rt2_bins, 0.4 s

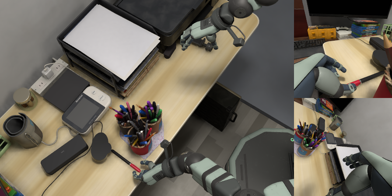R 476 -185 341, 0 0 -100, 100 0 0, 81, tips 13 -10 103, 18 89 104, 3 90 105, -11 90 102. L 671 134 48, 63 -43 -65, -56 -83 0, 19, tips 13 -18 105, 13 -62 105, 5 -37 63, -8 -34 56. Camera 546 407 1192, 9 -43 -90, -100 -6 -7

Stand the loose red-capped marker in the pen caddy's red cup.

0 128 128 128 128 128 128 0 128 128 128 128 128 128 128 128 128 128 128 128 132 127 106 129 126 128 210 128 125 128 128 131 128 128 128 127 127 129 128
